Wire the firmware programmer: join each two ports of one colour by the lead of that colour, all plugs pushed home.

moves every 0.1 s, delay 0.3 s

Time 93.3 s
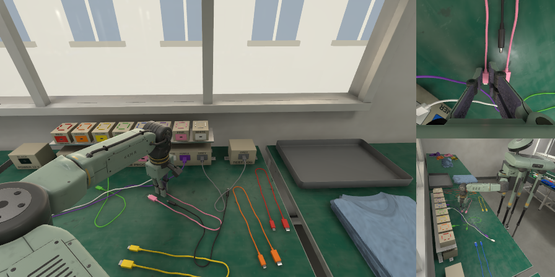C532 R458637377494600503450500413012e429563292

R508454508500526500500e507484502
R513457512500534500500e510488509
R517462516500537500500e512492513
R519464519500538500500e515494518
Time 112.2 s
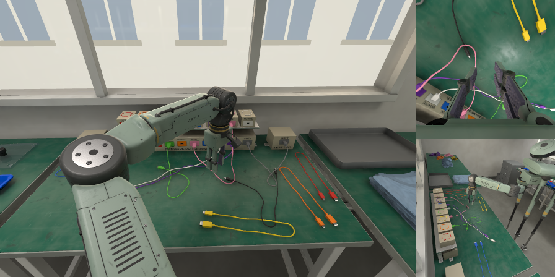C532 R514616385498600501437500422036e457558318

R526512499500496499500e515506509
R516507499e509503505
R507503499
hold
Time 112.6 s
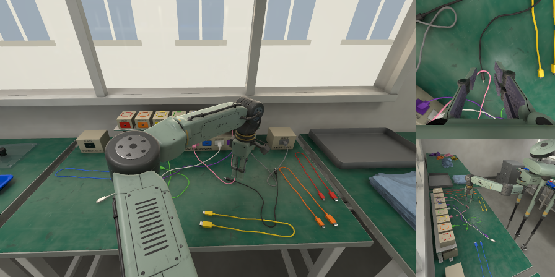C532 R533624385500600500449500414036e467562325

hold
hold
R500508502500500500479
R500517503
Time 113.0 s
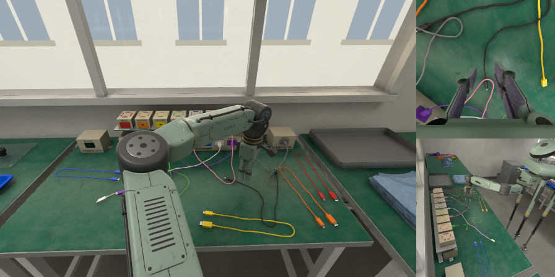C532 R536625384500600500449500414036e468562325

R501522502
R502522502
R501519501
R500515501e500505501
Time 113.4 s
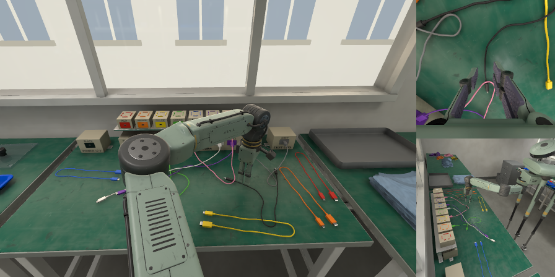C532 R536631385500600500449500414024e468565326

R500509500e500501500
R500504500
hold
R499501500500499500485
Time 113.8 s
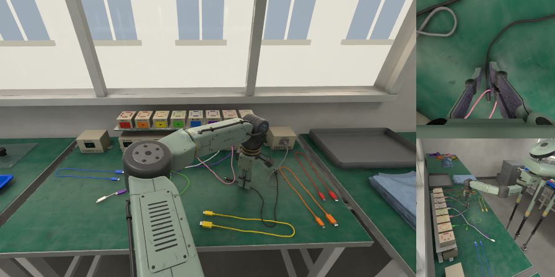C532 R537638386500600500449500414015e468568327

hold
R500501500500500500500
hold
hold
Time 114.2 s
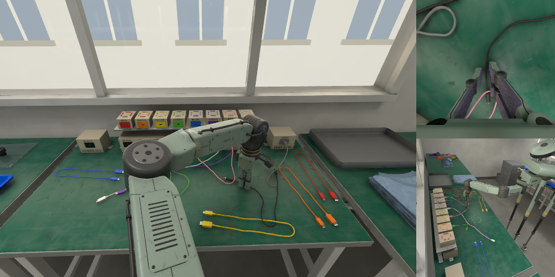C532 R536638386500600500450500413011e468568327

hold
hold
R506499495
R513497488
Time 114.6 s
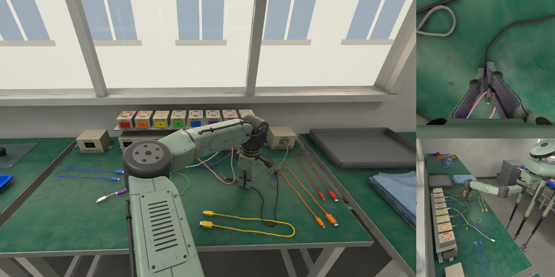C532 R536638386500600500450500414003e468568327

R519493479
R520488473
R514482469499498499500e496484495
R505477468499497499500
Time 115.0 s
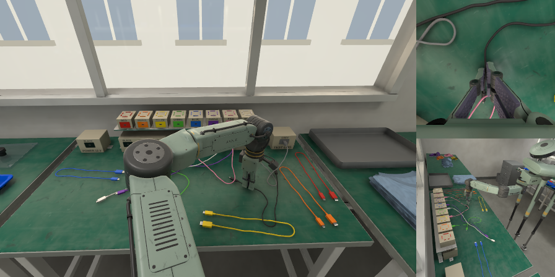C532 R540637382500600500450500414003e469568327

R498475468499496500500
R493476467499495500500
R486481467499494500500
R479488468499493500500e474485479
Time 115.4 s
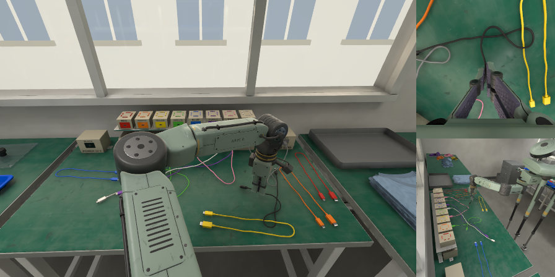C532 R545629369501600501452501412003e467562325

R474493470499492500500
R471496471499492500500
R467499475499492500500
R464499481499492500500
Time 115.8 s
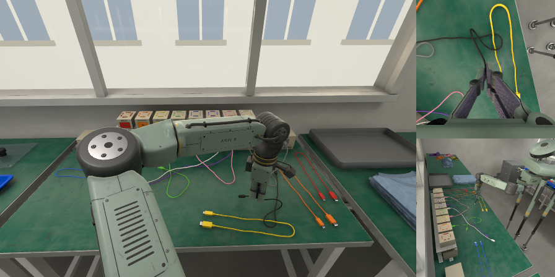C532 R536621353501600500462501407003e454554315

R460499488499491501500e472496470
R459500494500491501500e475497470
R459501498500492500500e476500470
R459500500499492500500
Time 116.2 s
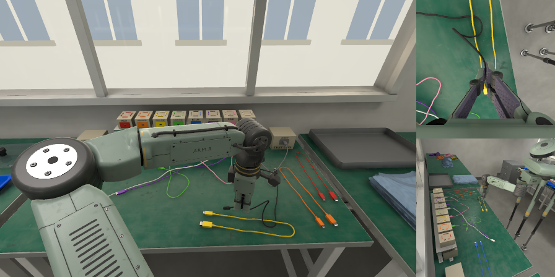C532 R521621344500600500474500403003e441553302

R459500500499492500500
R459500500500493501500
R459500499500494501500
R459500500500494500500e486501472
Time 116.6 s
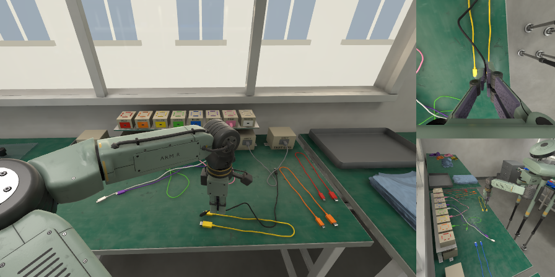C532 R505621344501600500485500401003e433553292

R459500501500494500500e488501473
R459501502500495501500e490502476
R459502503500497501500e491505479
R458502504e492506481
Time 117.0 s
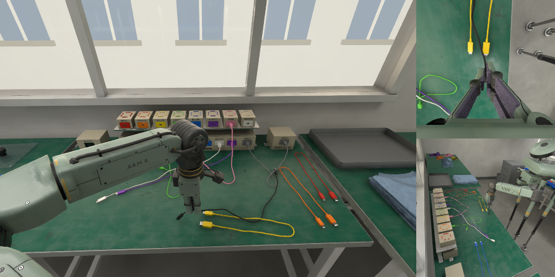C532 R487621344501600500495500400003e425555279

R458503505500499501500e493506483
R460506506e494507486
R466515505e494511490
R473524504e494514493
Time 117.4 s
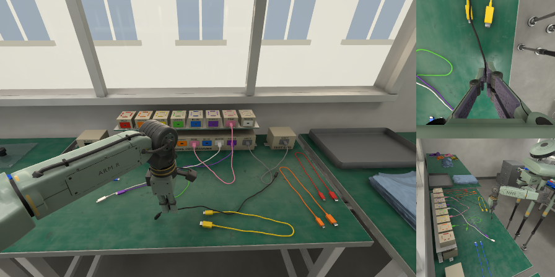C532 R467622346500600500499500400003e420558268

R482528503e496514498
R491526502e497513500
R497518501e498509500
R499512500e499505500
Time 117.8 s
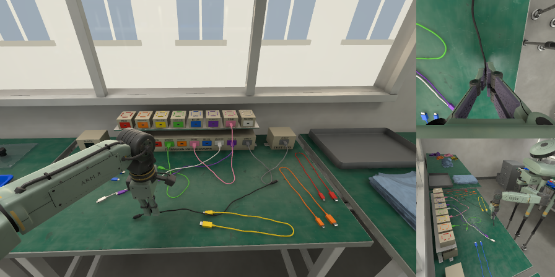C532 R455630347500600500499500400003e418562265

hold
hold
hold
R500500500
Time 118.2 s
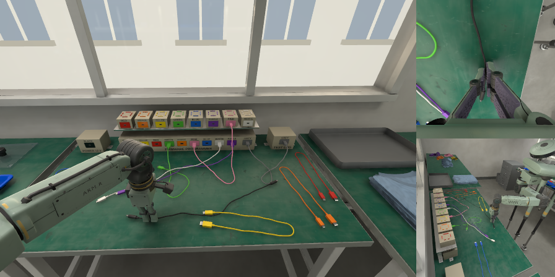C532 R454637348500600500499500400003e417566265

hold
hold
hold
hold
hold
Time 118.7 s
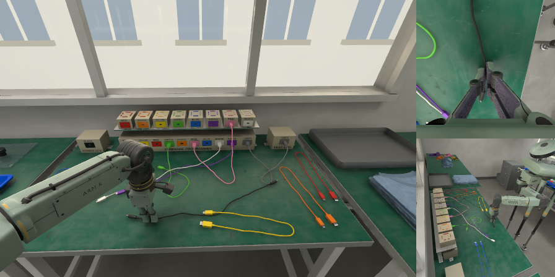C532 R454637348500600500499500400003e417566265

hold
hold
hold
hold
